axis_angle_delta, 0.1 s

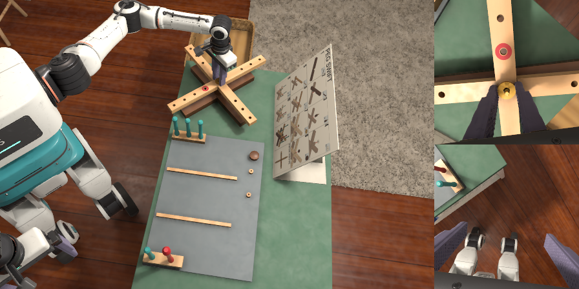R 436 -61 328, 0 0 -100, 0 -100 0, 128. L 124 712 107, 0 0 -100, -100 2 0, 29. Base. Camera 766 149 1172, -35 31 -88, 63 78 2

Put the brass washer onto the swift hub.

left position: 0.0 0.0 0.1; gripper: 5.4
